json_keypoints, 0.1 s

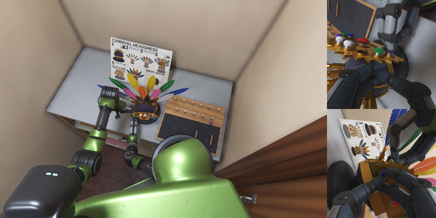R 508 -159 901, 88 -42 22, -27 -6 96, 0, tips 0 -3 142, 12 13 148, -12 -1 142. L 553 -163 944, -19 -55 -82, 25 78 -58, 0, tips 0 0 138, 12 -1 145, -12 1 144. Base. Camera 33 -152 2022, 39 -17 -91, -39 -92 0
{"right": {"points": [403.0, -108.5, 873.9, 511.1, -158.8, 891.1, 505.6, -160.0, 910.3], "thumb": [0.0, -3.0, 142.0], "index": [11.5, 13.1, 147.8], "middle": [-11.5, -0.9, 142.5]}, "left": {"points": [575.5, -96.9, 1042.3, 555.7, -154.9, 938.6, 550.7, -170.4, 950.2], "thumb": [0.0, -0.3, 137.9], "index": [11.5, -0.8, 144.7], "middle": [-11.5, 1.3, 143.8]}, "base": [0.0, 0.0, 0.000]}

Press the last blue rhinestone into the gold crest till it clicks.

{"right": {"points": [407.3, -110.7, 875.0, 515.0, -161.9, 891.7, 509.6, -163.1, 910.9], "thumb": [0.0, 22.9, 124.2], "index": [11.5, -18.5, 130.6], "middle": [-11.5, -17.2, 132.3]}, "left": {"points": [573.4, -95.3, 1041.2, 552.5, -152.8, 937.4, 547.6, -168.4, 949.0], "thumb": [0.0, 6.3, 141.0], "index": [11.5, -1.8, 145.7], "middle": [-11.5, -1.7, 145.8]}, "base": [0.1, 0.1, 0.000]}
